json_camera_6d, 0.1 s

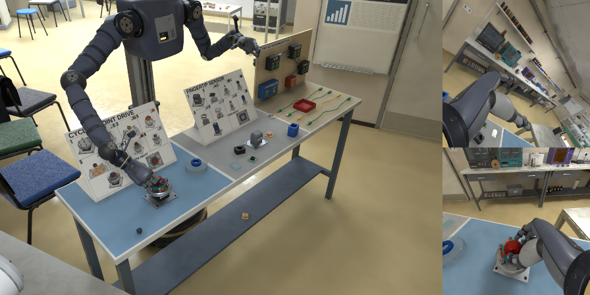R -255 126 1358, 45 44 78, 68 39 -61, 21, tips 15 22 125, 15 72 126, 6 44 72, -10 41 62, -22 39 57. L 110 -463 1589, -29 59 -76, -95 -12 27, 96, tips 15 12 123, 21 -106 124, 4 -106 125, -13 -107 122, -28 -104 102. Base. Camera 963, 1 -83 -56
{"right": {"position": [-0.255, 0.126, 1.358], "rotation": [0.576, -0.807, 0.127, 0.685, 0.392, -0.614], "gripper": 0.021, "thumb": [0.015, 0.022, 0.125], "index": [0.015, 0.072, 0.126], "middle": [0.006, 0.044, 0.072], "ring": [-0.010, 0.041, 0.062], "little": [-0.022, 0.039, 0.057]}, "left": {"position": [0.110, -0.463, 1.589], "rotation": [-0.067, -0.801, -0.595, -0.955, -0.122, 0.272], "gripper": 0.096, "thumb": [0.015, 0.012, 0.123], "index": [0.021, -0.106, 0.124], "middle": [0.004, -0.106, 0.125], "ring": [-0.013, -0.107, 0.122], "little": [-0.028, -0.104, 0.102]}, "base": [0.000, 0.000, 0.000]}

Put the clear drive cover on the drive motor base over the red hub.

{"right": {"position": [-0.254, 0.116, 1.353], "rotation": [0.581, -0.804, 0.123, 0.679, 0.396, -0.619], "gripper": 0.021, "thumb": [0.016, 0.022, 0.125], "index": [0.015, 0.072, 0.126], "middle": [0.006, 0.044, 0.073], "ring": [-0.010, 0.040, 0.066], "little": [-0.021, 0.039, 0.058]}, "left": {"position": [0.110, -0.463, 1.589], "rotation": [-0.067, -0.801, -0.595, -0.955, -0.122, 0.272], "gripper": 0.096, "thumb": [0.015, 0.012, 0.123], "index": [0.021, -0.106, 0.124], "middle": [0.004, -0.106, 0.125], "ring": [-0.013, -0.107, 0.122], "little": [-0.028, -0.104, 0.102]}, "base": [0.000, 0.000, 0.000]}
